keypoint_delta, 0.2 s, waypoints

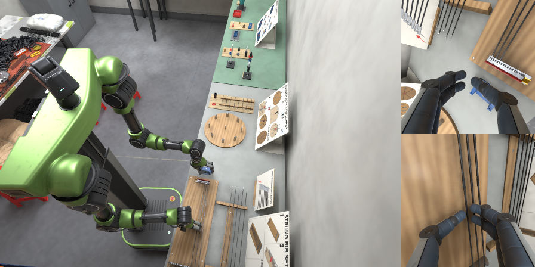R -68 1336 261, 49 87 -9, 86 -50 -15, 7, tips 0 -13 145, 12 12 146, -12 12 146. L 10 1281 576, 54 84 -10, -84 52 -18, 8, tips 0 13 145, 12 -12 146, -12 -12 146. Base. Camera 2178, -3 83 55, 100 3 0

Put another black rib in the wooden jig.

R498491500496502500504497499t500500500i500501500m500501500 L500500500496502499504498501t500501501i500500500m500500500 B500500500
